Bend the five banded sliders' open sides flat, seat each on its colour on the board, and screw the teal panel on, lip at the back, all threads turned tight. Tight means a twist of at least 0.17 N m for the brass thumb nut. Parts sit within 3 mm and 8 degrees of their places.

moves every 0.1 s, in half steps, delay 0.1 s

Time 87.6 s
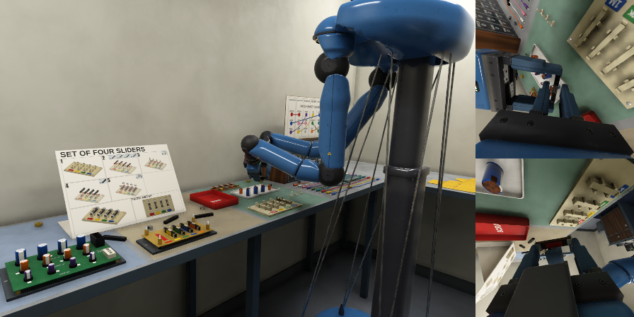C509 R526573579479570432596500471066e615540597 L527575582520572566479569431022e585552509

L500500500
L498498499500500500478
hold
hold
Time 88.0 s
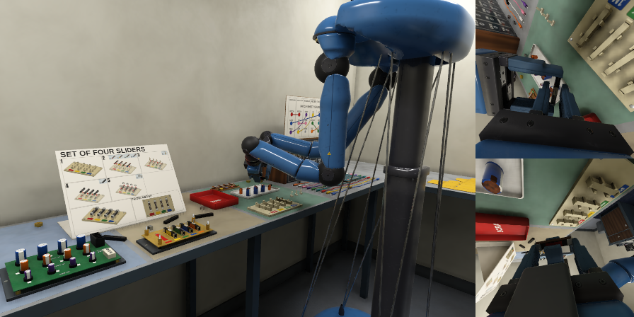C509 R526573578479570432596500471066e615540597 L526575582520572566479569431022e584552509

hold
hold
hold
R501500498500500500514
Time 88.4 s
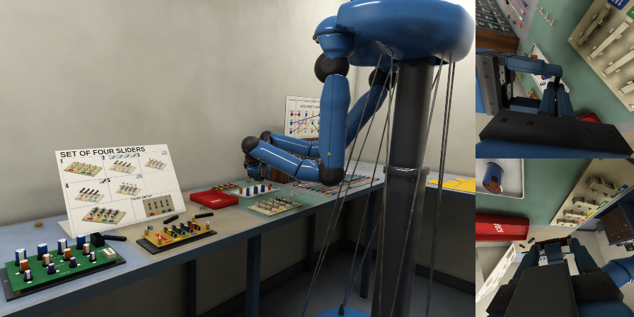C509 R526573579479570432596500471066e615540597 L526575582520572566479569431007e584552509

hold
hold
hold
hold
R500500500
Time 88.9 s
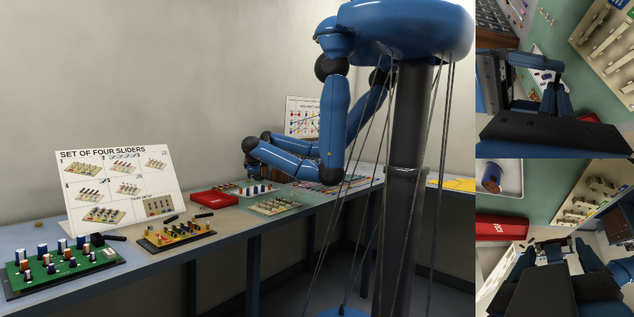C509 R526573578479570432596500471080e615540597 L526575582520572566479569431007e584552509

R503496505
R510470530
R515446553 L501496498
R511458539 L502474501
L502456501
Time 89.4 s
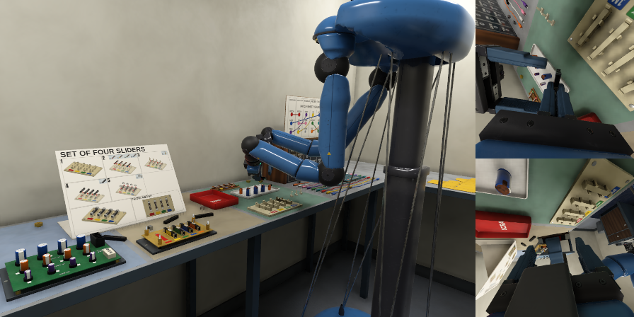C509 R528565586479570432595500470080e615539600 L527573582520572567479569431007e584552509

L500468500
hold
hold
hold
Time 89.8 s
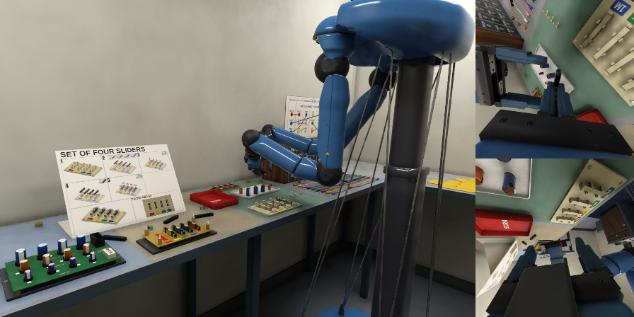C509 R528565586479570432596500471080e615539600 L526569582520572566479569431007e583552510

hold
R502510501e500510500 L500510500e500510500
R500526500e500526500 L500526500e500526500
R500540500e500538500 L500538500e500538500
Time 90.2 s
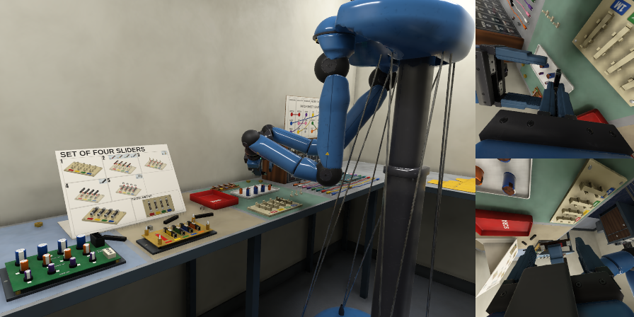C509 R529567586479570432596500471080e615542600 L526571582520572566479569431007e583554510

R500542500e500542500 L500542500e500542500
R500538500e500542500 L500538500e500542500
R500524500e500530500 L500526500e498532501
R500508500
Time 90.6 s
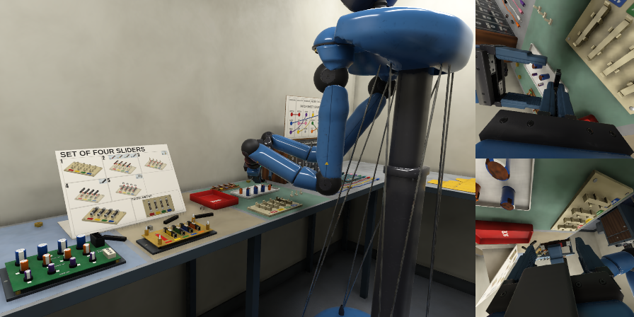C509 R528576586479570432596500471080e615550600 L526580582520572566479569431007e583563510

hold
hold
hold
hold
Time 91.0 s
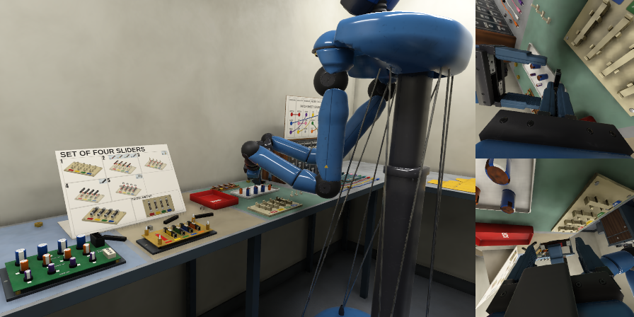C509 R528576586479570432596500471080e615550600 L526580582520572566479569431007e583563510

R534502533505502497460 L472502462494478492500
R566504566510506495460 L443502426491454483500
R577504576511508497460 L434502415489446480500
R577504576514508502500 L434504413487446481500
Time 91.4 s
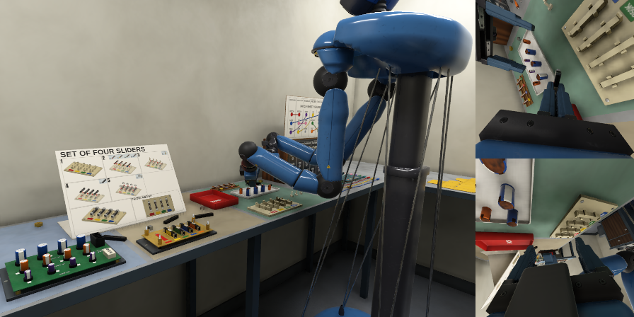C509 R542577600477575438594501466075e623554601 L515580567507575566511565425007e584563510

R572506578520508508500 L434504413487446481500
R570506580527508514460 L432506414487444481500
R570506580529510515465 L433506413485444481500
R572504580528510513500 L433506411487444479500
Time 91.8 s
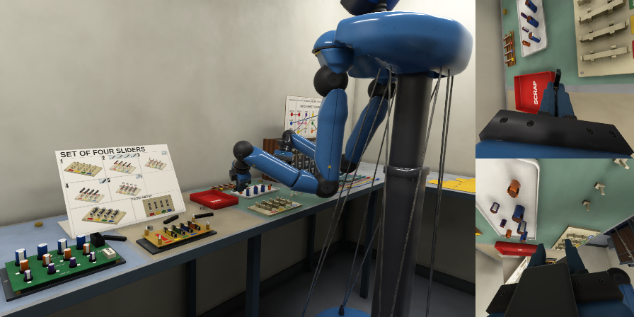C509 R556578615467582453591515461040e637559600 L502581550494580560545555430007e580563511

R574504581527510508500 L433504411487446479500
R574506581528512504500 L435504411487446481500
R574506581527512502500 L435506411487444481500
R576504582525512499500 L436506409487444481500
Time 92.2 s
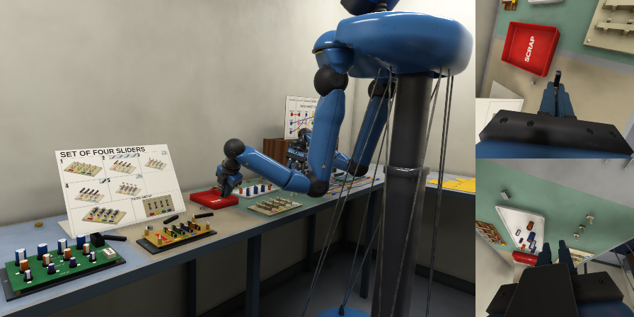C509 R572579633459587474587528458018e647562597 L487583530484587548578541452007e570563510

R576504582524514497500 L436504409485446481500
R576504582523514494500 L436504409486446479500
R577504582521514492500 L436504407487444479500
R577504582520514489500 L438504408487444481500
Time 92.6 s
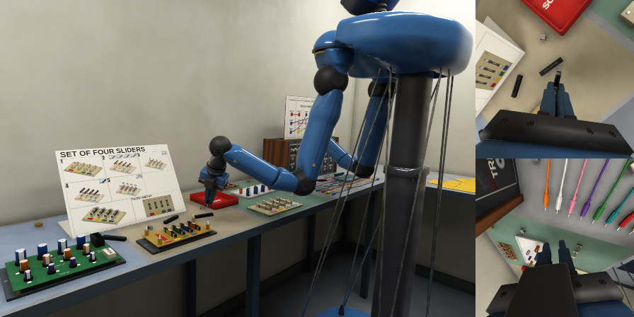C509 R589580651461592493583532454018e652562595 L473584510482593531596523486007e556560506

R578502580516514488500 L439504410487446481500
R578502580514514488500 L439502410487446481500
R578504580514514488500 L439502410487446481500
R579504578512514487500 L441502411487446481500
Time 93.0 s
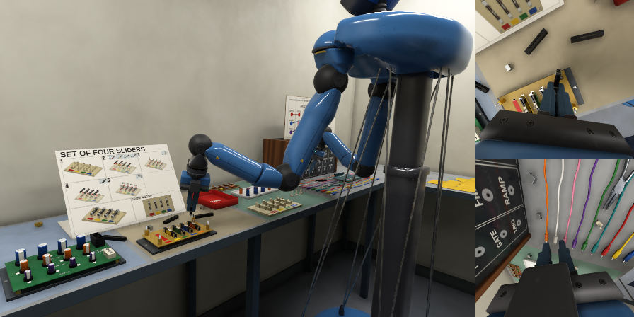C509 R609581670470595508580530448018e653562599 L458585488487598514595508530007e541554500

R581502579508514486500 L442502409487444481500
R581502579507514485500 L443504412487446481500
R581502577505514485500 L450514424488454484500
R581502577502512486500 L458526439489462488500
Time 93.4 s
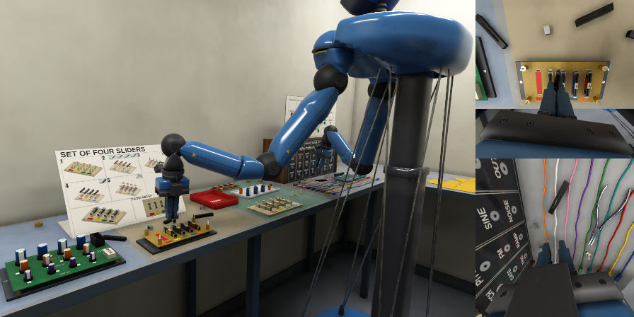C509 R627582687481597514577524441018e653560607 L446587470498600502578500563007e524542493

R579502576500512487500 L476540463494476494500
R579502576498512487500 L493546488
R582502575494510486500 L500530500
R580502573491510487500
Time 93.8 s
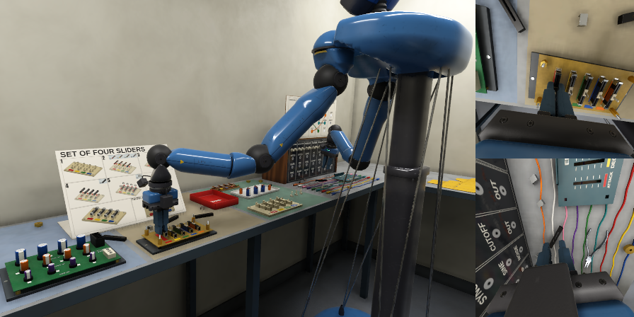C509 R644582703491599511574514434018e655555621 L444595467500600500573500568007e521538491

R578502572486510490500
R579502570484510491500
R577504569488508492500
R573510568492508493500 L500500500
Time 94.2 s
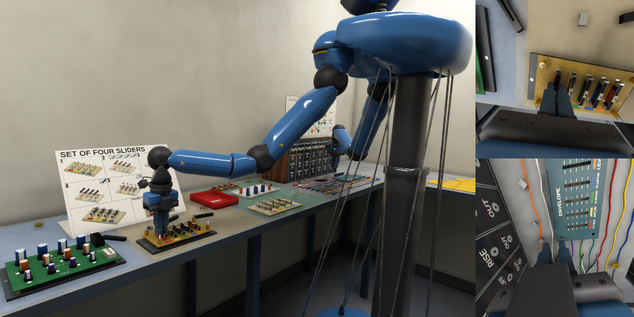C509 R662584718498600500570502429018e660545639 L444595467500600500573500568007e521538492

R552528549495506494500
R527544527501502496500
R511532512
hold
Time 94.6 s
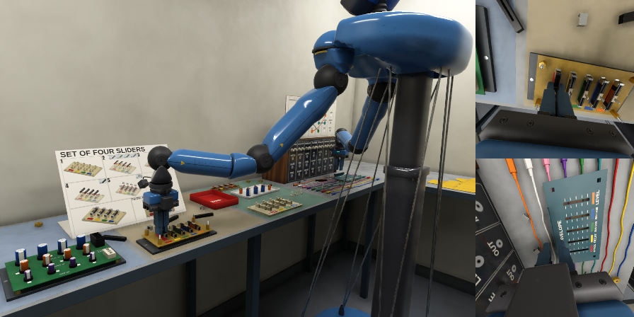C509 R667590724500600499569500427018e663540645 L444595467500600500573500568007e521538492

hold
hold
R500518500 L502500499
R500534500500502500500 L505502497498500499500
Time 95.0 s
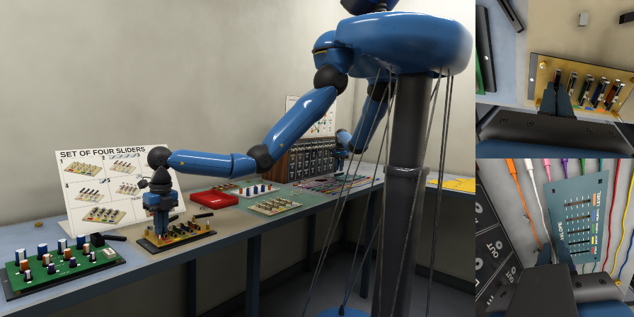C509 R667593724500600500569500427018e663540644 L445595467500600500573500568007e521538491

R500538500
R501534502502500501482 L500504500
R502520501 L500506500
L500506500
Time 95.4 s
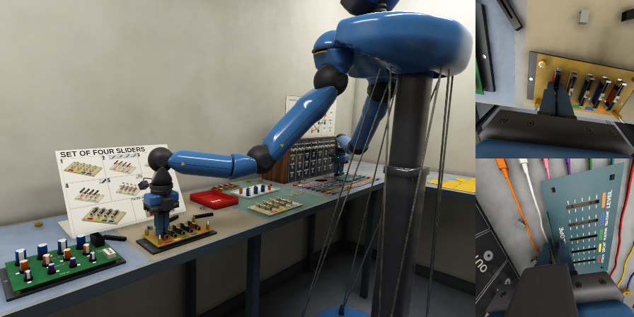C509 R668599724500600500568500427005e663541644 L445596467500600499573500568007e521539492

R500498500 L500506500
L500508500
hold
hold
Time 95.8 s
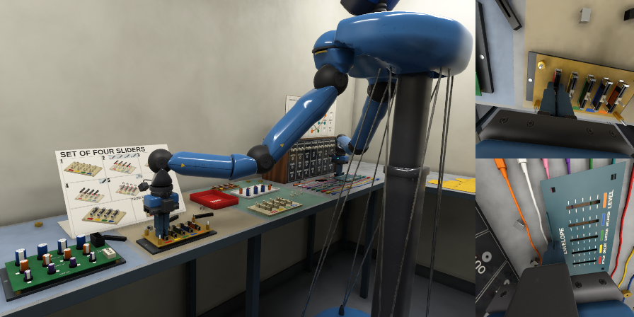C509 R668599724500600500568500427001e663541644 L445597467500600499573501568007e521539492

hold
L500504500502500501510
L501504498502500501509
hold
hold
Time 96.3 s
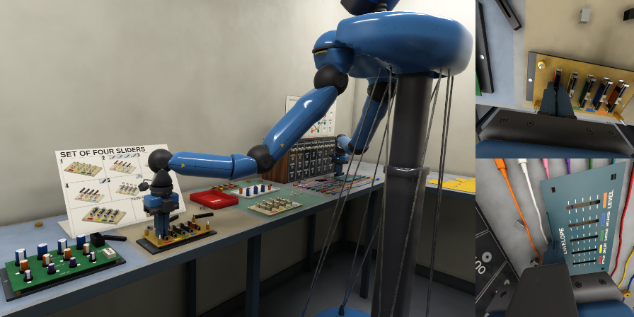C509 R668599724500600500568500427001e663541644 L445597467500600500573500568017e521539492

hold
hold
L500484500
L500460500
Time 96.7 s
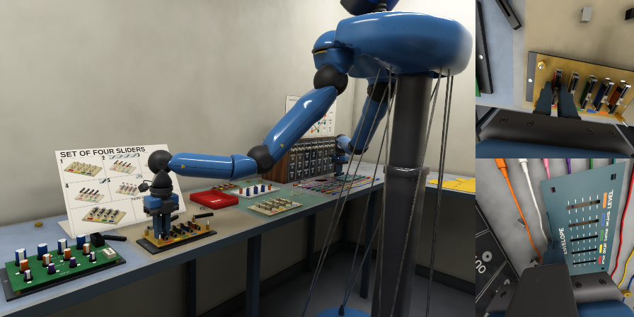C509 R667599724500600500568501427001e663541644 L445596467500600500573500568016e521539491

L500442500
L500434500
L508446523502502501526
L522476565506506502500
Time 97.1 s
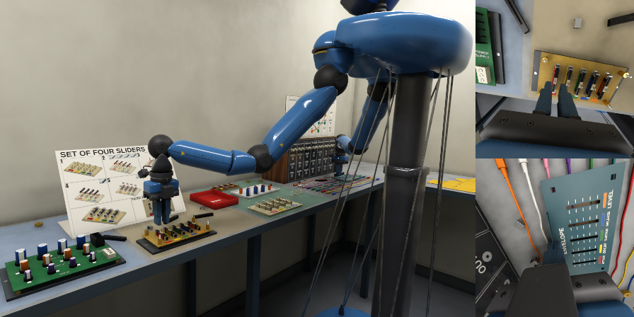C509 R667599724500600500568501427001e663541644 L445583469499600500574500567016e521539492

L532498593508510502500
L536502603510510503500
L534500602509510505500
L532500600508510509500
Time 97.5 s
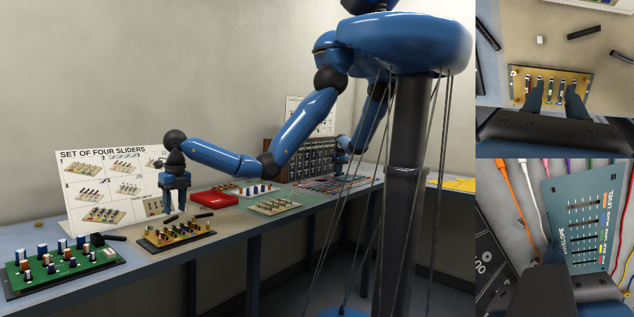C509 R668599724500600500568500427001e663541644 L453583491496600507579499562042e530548501

L532500600509510511500
L534500600510512509500
L534500600510512507500
L534500600511510503500
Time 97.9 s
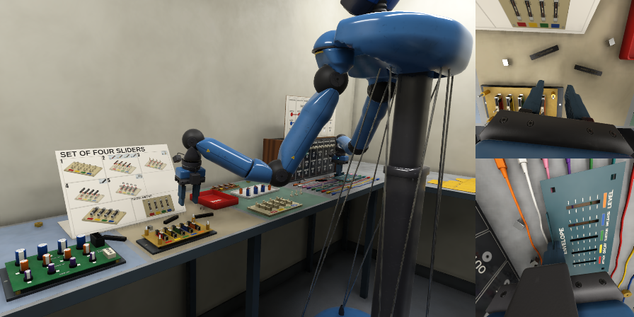C509 R667599724500600500568500427001e663541644 L460583513489598514584501555042e541554509

L534500600510510501500
L534500600510510501500
L534500600511512499500
L535500598510512495500
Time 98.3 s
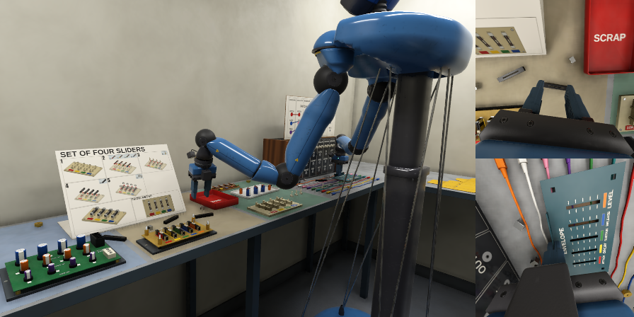C509 R667599724500600500568500427001e663541644 L469583538491597523588497547042e547557514

L537500599510510495500
L535498598511510499500
L534498600510510501500
L534498600510510503500
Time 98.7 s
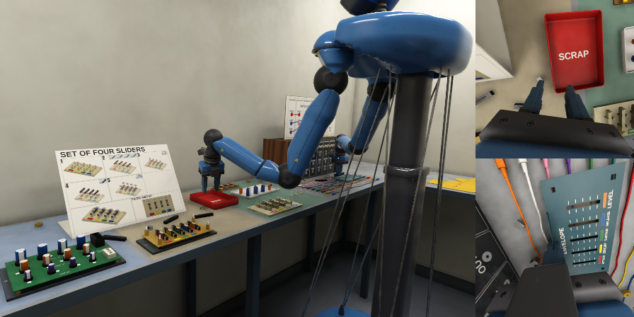C509 R667599724500600500568500427001e663541644 L477583561494595530592494539042e550558520

L535498598510510503500
L535498598510510503500
L534500600511510503500
L535500598511510503500
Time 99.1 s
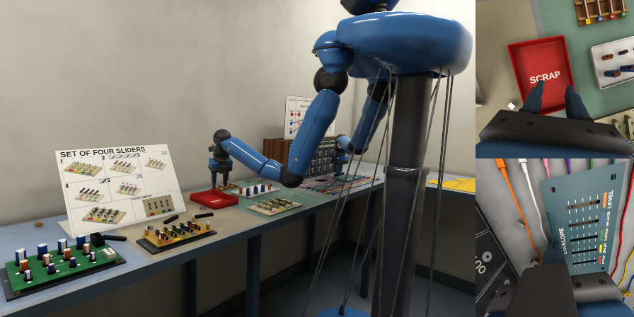C509 R667599724500600500568500427001e663541644 L484582580494593536594494533042e553558525

L535498598510512503500
L534496600510512503500
L534498600511510503500
L535498598511510503500
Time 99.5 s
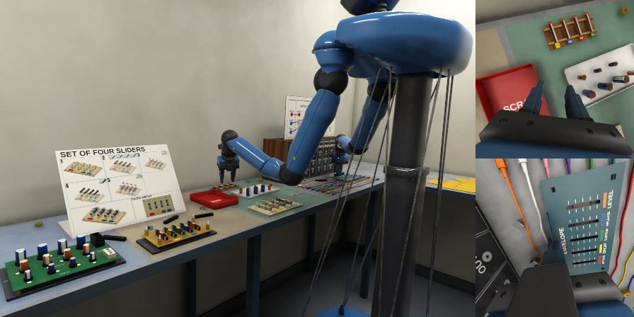C509 R667599724500600500568500427001e663541644 L493582606495590544597494523042e554557531

L535498598510510503500
L534496600510510503500
L535498598510510503500
L535498598511510503500
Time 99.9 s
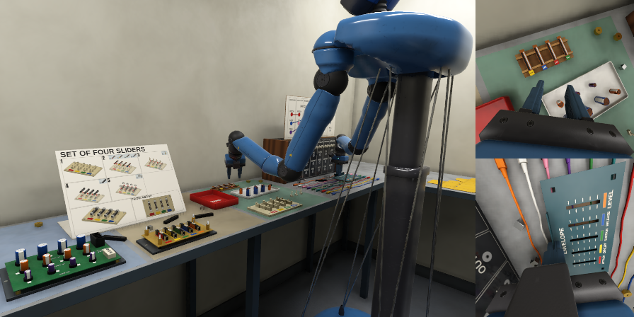C509 R667599724500600500568500427001e663541644 L500582625497587550599495516042e554554540

L533498598511510505500
L533498598509510505500
L534496600510510503500
L535496598511510503500
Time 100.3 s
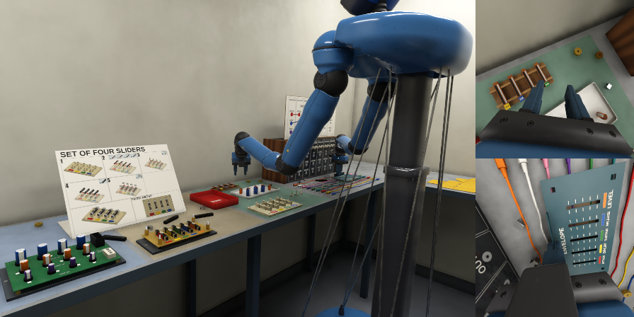C509 R667599724500600500568500427001e663541644 L508582648498583556600497508042e553550550

L533496598511510503500
L533496598510510503500
L530504593509510505500
L527518583509508505500
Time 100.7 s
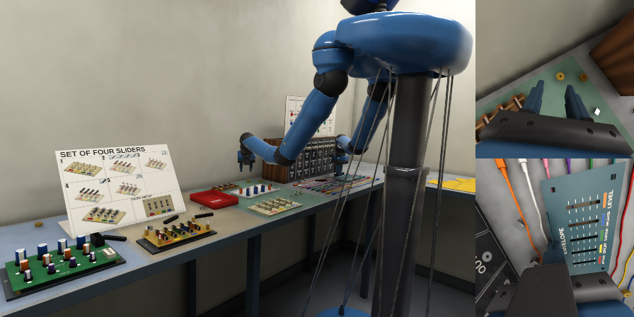C509 R667599724500600500568500427001e663541644 L517583672501578563600499499042e553542562

L519536560508506502500
L508554528
L498550506
R498498499500500500500 L497524497
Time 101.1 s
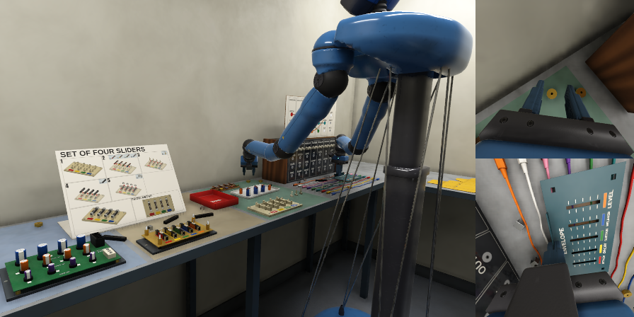C509 R667599724500600500568500427001e663541644 L519592678502577564600500497042e552537569

hold
hold
hold
L500514500
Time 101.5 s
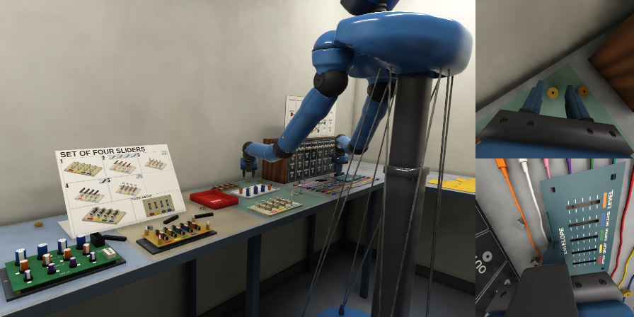C509 R667599724500600500568500427001e663541644 L519593678502576565600500497042e552537568

L499530502
L499534502
L499530502
L500520500
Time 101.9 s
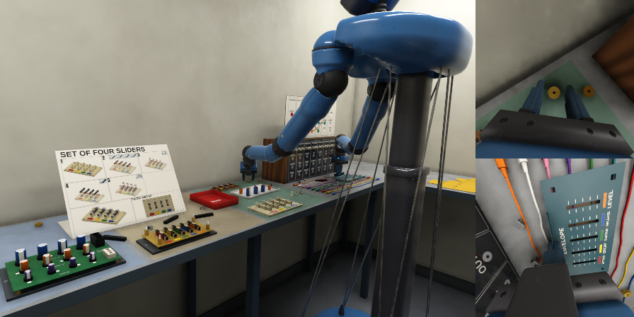C509 R667599724500600500568500427001e663541644 L519599678502576564600500497042e551535570

hold
hold
L500498500500500500460
L500498500500500500460
L500498500500500500460
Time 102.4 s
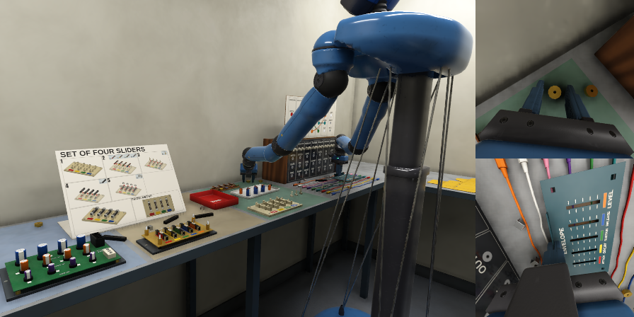C509 R667599724500600500568500427001e663541644 L519600678502576564600500497037e551534571

hold
L501500498500500500470
hold
hold
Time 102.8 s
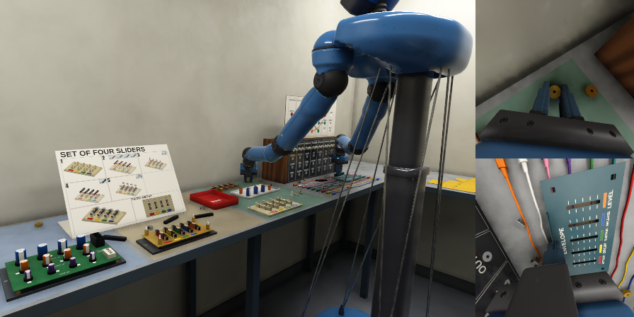C509 R667599724500600500568500427001e663541644 L519600678502576565600500497022e551535571

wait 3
R501458498 L500458500
R503420490501494498500 L501416496
R505420464503476497500 L508410475
R503444434506458495500 L515428450
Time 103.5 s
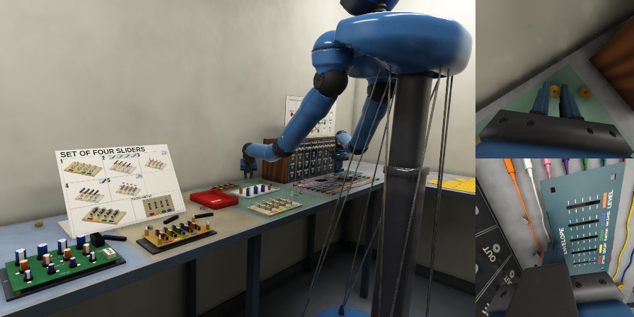C509 R668586721501600502574500433001e662543641 L520587676502577564600500497022e553539566

R504470418511448493500 L522456427
R506490412514442490500 L526482414
R505498409512440487500 L527496406
R504498411512440487500 L527500406
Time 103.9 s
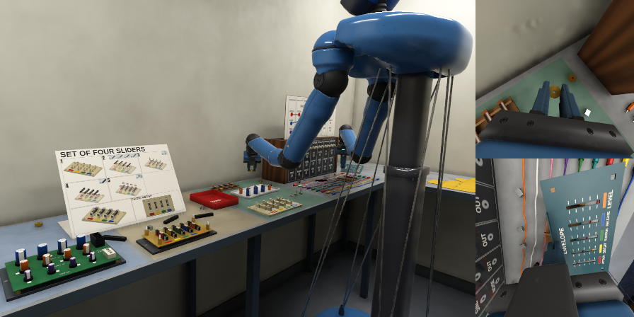C509 R669582705505599511593500464001e661555621 L524581661502576565600500497022e560552551

R505498409510438488500 L529500406
R505498407505438489500 L529500406
R504498405503440489500 L529500404
R503500407502440488500 L529500404
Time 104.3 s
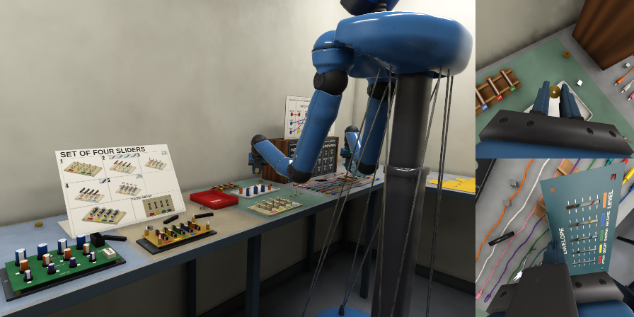C509 R669582685505598521599492511001e660562599 L530580640502576565600500497022e567560533

R503498407499438489500 L529500406
R502498413499442491500 L529500406
R502498446500464494500 L529500406
L526500414
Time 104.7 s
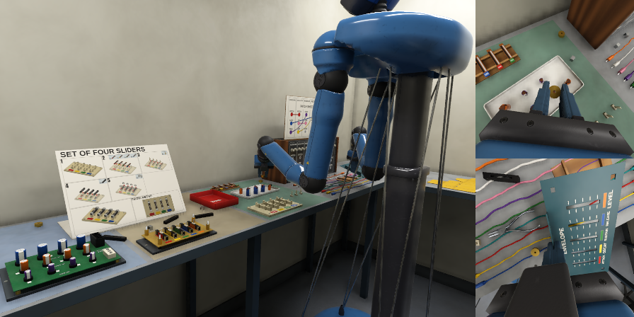C509 R670582665503597523585485551001e658563581 L536580619502576565600500497022e577563516

L518500449
L505500485
L500502500
hold
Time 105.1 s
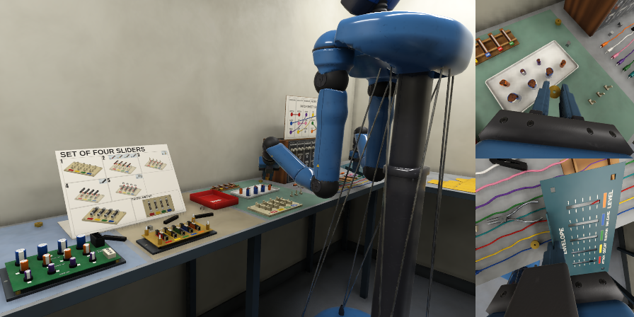C509 R670582665503597523583485553001e659563582 L539580609502576564600500497022e581563510

hold
hold
R501500496
L501500498
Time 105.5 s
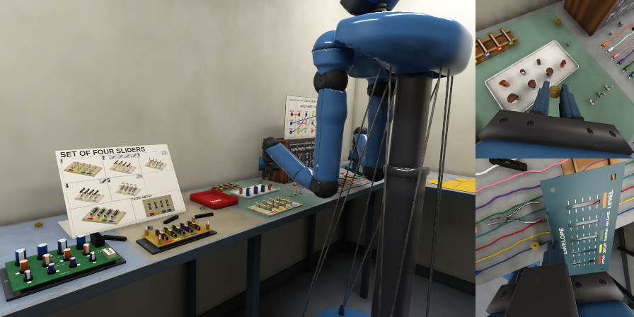C509 R670582664503597523584485553001e658563581 L539580609502576564600500497022e581563510

hold
hold
L500498500
B499506506
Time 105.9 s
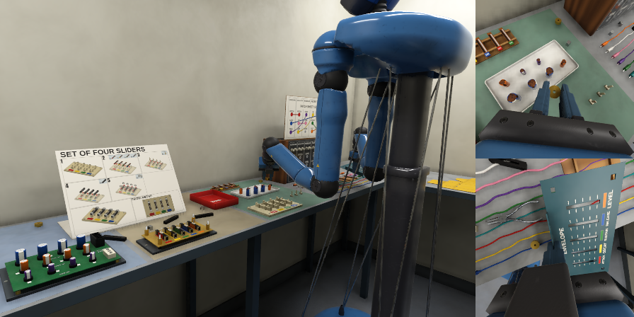C509 R670582664503597523583485553001e658563581 L539580609502576564600500497022e581563510

B498516517
B496527529
R494492492 B494536539
B492543546
